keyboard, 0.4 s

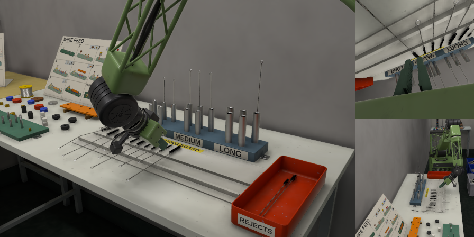R -45 374 834, 40 70 59, -74 -14 66, 14. Base. Camera 1206, 0 33 94, 100 1 0

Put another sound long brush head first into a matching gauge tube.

> a2 f9 s8 k4 q7 l5
